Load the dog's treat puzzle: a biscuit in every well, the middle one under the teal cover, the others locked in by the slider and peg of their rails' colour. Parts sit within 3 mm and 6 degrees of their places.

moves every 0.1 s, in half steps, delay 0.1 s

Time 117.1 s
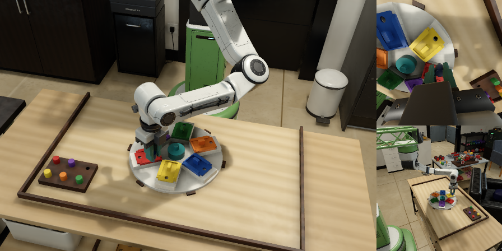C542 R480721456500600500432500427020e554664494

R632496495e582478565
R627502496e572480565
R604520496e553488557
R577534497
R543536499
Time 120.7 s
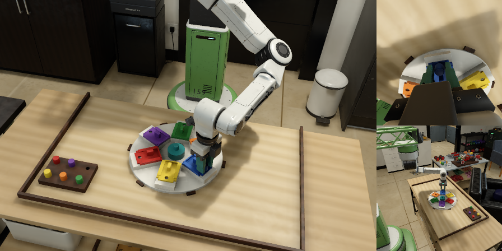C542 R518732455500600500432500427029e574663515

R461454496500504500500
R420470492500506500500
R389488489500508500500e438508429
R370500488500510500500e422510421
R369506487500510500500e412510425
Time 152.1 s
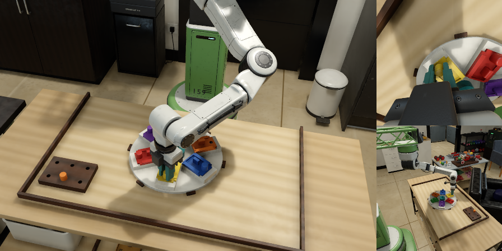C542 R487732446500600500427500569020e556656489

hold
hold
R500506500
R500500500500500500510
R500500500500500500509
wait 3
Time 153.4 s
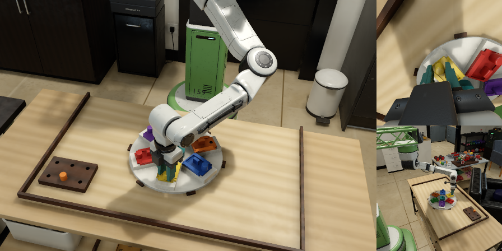C542 R487730446500600500427500569029e556656489

R456464502
R420478502e445492460
R393494503e419498452
R377502503e400506454
R376506504e393508462
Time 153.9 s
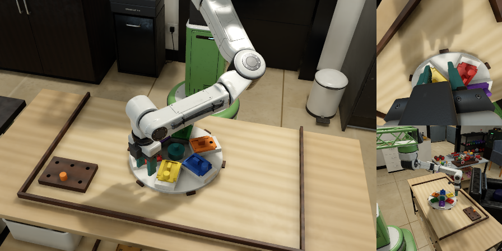C542 R468724446500600500427500569040e546653481

R376508504e390506468
R376510504e388502474
R376510504e384500482
R377508503e382496489
R377510503e378494497
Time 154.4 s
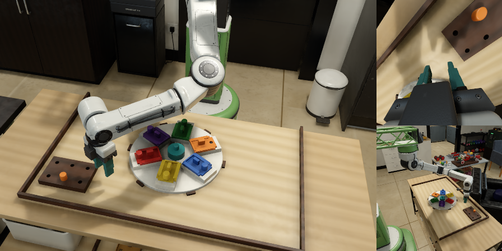C542 R435727447500600500427500569040e516654473

R379510502e376490504
R392510502e386488511
R412508501
R439504500
R464502500
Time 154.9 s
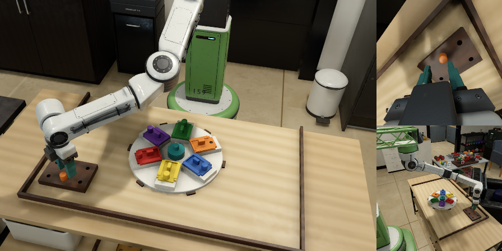C542 R407730448500600500427500569040e485652475

R484500500
hold
hold
hold
R502516496
R502530493
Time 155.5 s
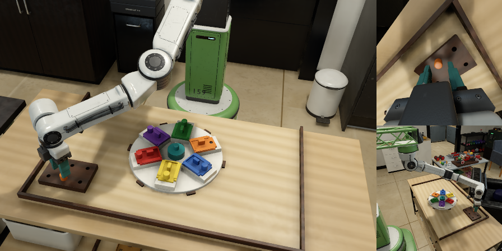C542 R404730448500600500427500569040e479651476

R500534497
R500526500500500500460
R500516500
R500508500
hold
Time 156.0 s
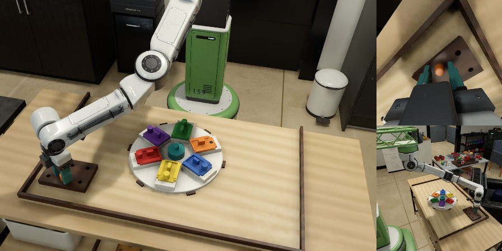C542 R404737447500600500427500569036e477654479

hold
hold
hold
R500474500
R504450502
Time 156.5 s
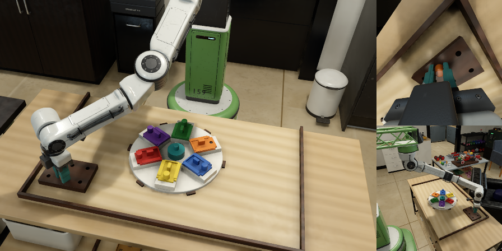C542 R404737447500600500427500569020e477654479

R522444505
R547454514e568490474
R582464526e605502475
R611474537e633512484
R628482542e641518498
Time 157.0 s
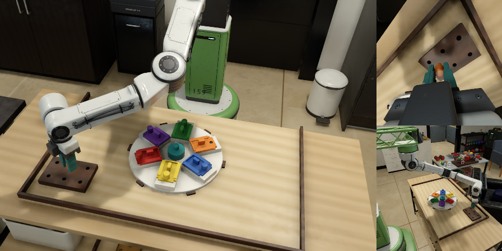C542 R414725450499600499427500569021e492652473

R629482543e637514509
R629484543e635510518
R632486543e632508528
R630488542e630504538
R630488542e626498546
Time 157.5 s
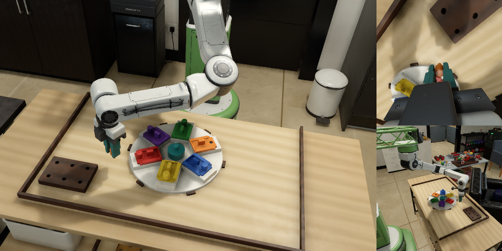C542 R447720461499600499427500569020e529655476

R630488542e625490554
R630490542e622484564
R630492542e618480575
R630492542e616474584
R630494542e610466594
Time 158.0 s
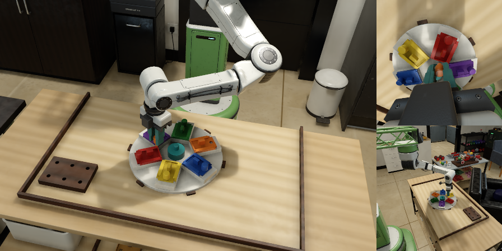C542 R482718472499600500427500569020e562653492

R630498542e602460603
R629504543e594458612
R625512541e578460614
R600530533e553474596
R569546522
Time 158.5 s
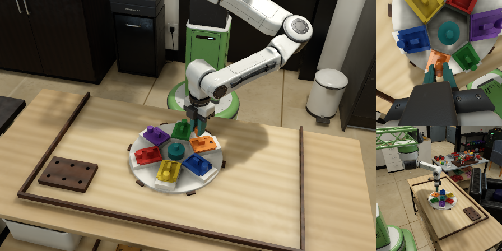C542 R516718483500600500427500569020e589643520

R537546511
R514534504
R502518499
hold
hold
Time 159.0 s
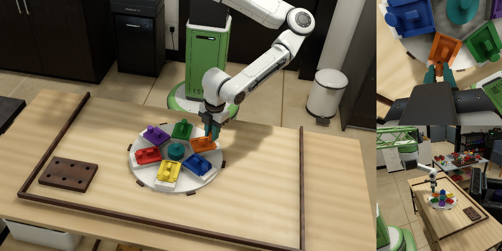C542 R526728486500600500427500569020e592643529

hold
R498502501
R498506501
R498510501
R500510500
R501510502
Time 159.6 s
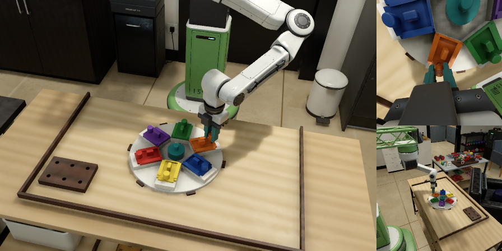C542 R525729487500600500427500569020e591644529

R501510502
R500514500
R500514500
R498514501
R498514501
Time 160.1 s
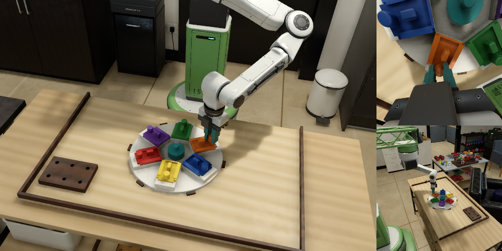C542 R526732486500600500427500569020e591645529

R500514500
R500514500
R498512501500498500500
R498512501
hold
hold
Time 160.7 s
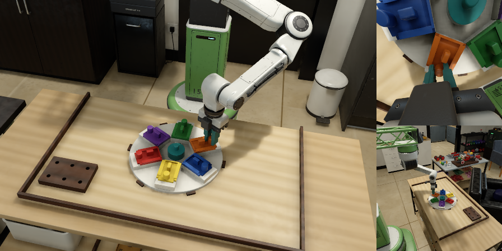C542 R526733486500600500427500568020e590646530

R500506500
R498500501500500500510
R498498501500500500509
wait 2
R500496500
R500480500
R502460499500500500540
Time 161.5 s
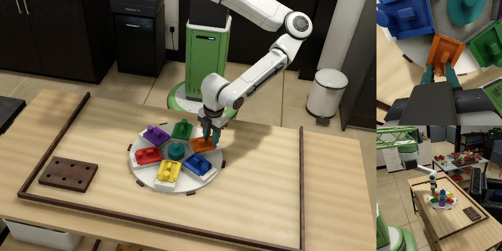C542 R525733487500600500427500568029e591646530

R504438492
R508422481
R508410471
R508408468
R507428477
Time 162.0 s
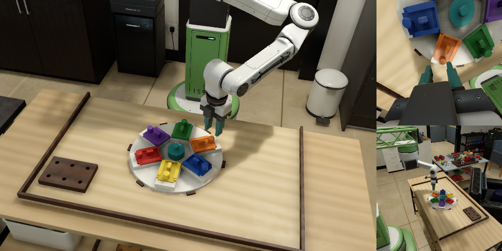C542 R527716483500600500427500568040e593637528

R506454485
R502478493
hold
hold
hold
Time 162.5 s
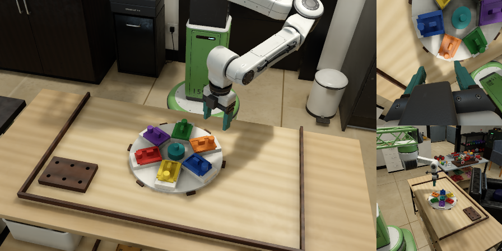C542 R528704479500600500427500569069e595631526

hold
hold
hold
hold
hold
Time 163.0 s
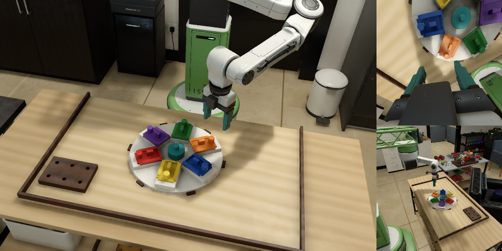C542 R528704479500600500427500568069e594631526

hold
hold
hold
hold
hold
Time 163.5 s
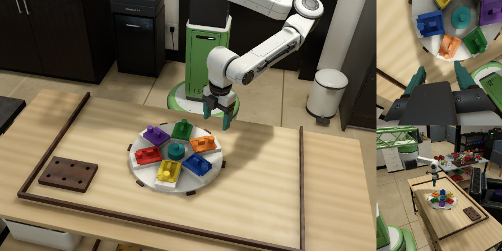C542 R528704479500600500427500568069e594631526

done
